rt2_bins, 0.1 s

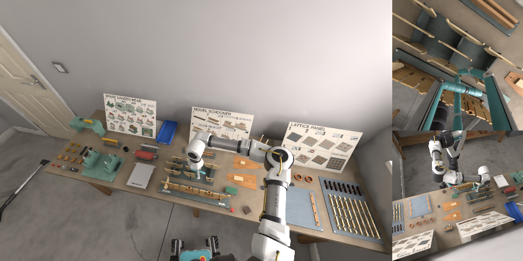R 514 -31 87, 0 -1 -100, -27 -96 0, 32, tips 0 53 154, 6 3 198, -6 3 198. Camera 109 -10 1034, 62 -4 -78, -6 -100 0

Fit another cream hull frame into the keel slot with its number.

0 128 128 141 128 128 122 214 128 128 128 128 128 128 128 128 128
